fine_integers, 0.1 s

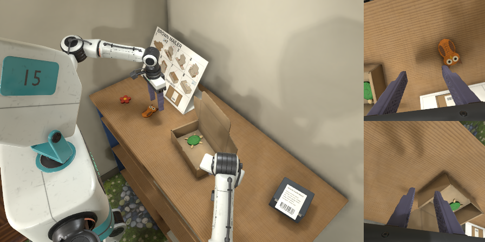R 516 -154 160, 24 32 -92, -58 80 13, 40. L 494 317 126, 1 0 -100, -6 100 0, 73. Base. Camera 180 -496 979, 32 58 -75, 87 -49 0
51577,-15406,16022,-8195,26646,3496,3986,49394,31744,12633,-950,31334,-53,7298,0,0,0

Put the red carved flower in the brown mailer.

51579,-15407,16037,-8192,26647,3471,3986,47268,36800,12599,-1232,31407,17,7298,3,1,0
